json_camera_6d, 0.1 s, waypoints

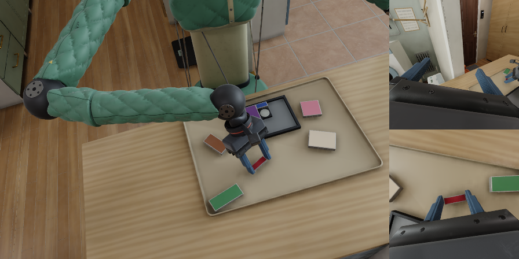R 176 90 872, 46 75 48, -76 61 -23, 52. L 535 -282 626, -18 88 -43, -84 9 54, 110. Camera 831, -17 -52 -84
{"right": {"position": [0.176, 0.090, 0.872], "rotation": [0.466, 0.255, -0.847, -0.756, 0.612, -0.232], "gripper": 0.052}, "left": {"position": [0.535, -0.282, 0.626], "rotation": [-0.515, -0.459, -0.724, -0.839, 0.095, 0.536], "gripper": 0.110}}

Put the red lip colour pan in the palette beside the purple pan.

{"right": {"position": [0.175, 0.084, 0.868], "rotation": [0.435, 0.272, -0.858, -0.783, 0.584, -0.212], "gripper": 0.047}, "left": {"position": [0.535, -0.282, 0.626], "rotation": [-0.516, -0.459, -0.723, -0.838, 0.096, 0.537], "gripper": 0.110}}
